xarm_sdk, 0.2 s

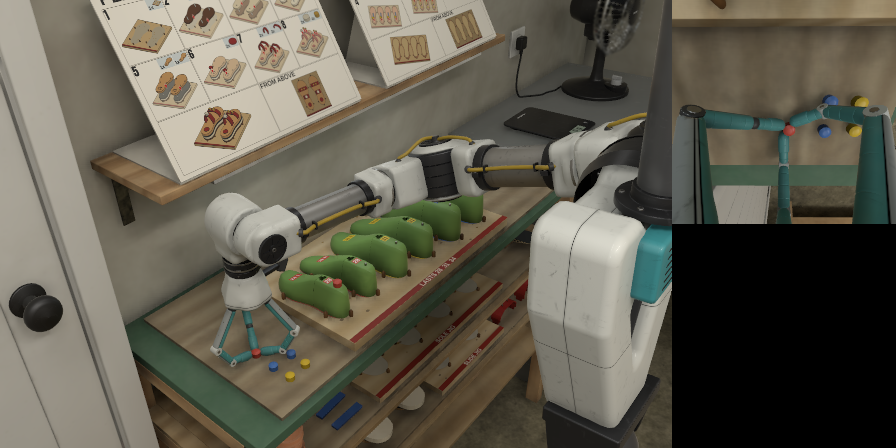R 550 108 -13, 0 0 -100, -87 49 0, 11, tips 0 -5 167, 13 8 167, -14 7 167. Base. Camera -148 606 785, 59 -61 -53, -74 -67 -5
arm.set_servo_cartesian([550.1, 108.0, -13.3, -179.8, 0.1, -119.6])
arm.set_gripper_position(55)
arm.move_thumb(0.0, -5.5, 166.8)
arm.move_index(13.2, 7.7, 167.4)
arm.move_middle(-13.6, 7.3, 167.3)
base.move(0.0, 0.0, 0.0)

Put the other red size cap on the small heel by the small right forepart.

arm.set_servo_cartesian([547.0, 109.6, -17.3, -179.9, -0.1, -119.5])
arm.set_gripper_position(0)
arm.move_thumb(0.0, -1.4, 163.8)
arm.move_index(6.2, 3.7, 163.4)
arm.move_middle(-6.6, 4.3, 163.3)
base.move(0.0, 0.1, 0.0)
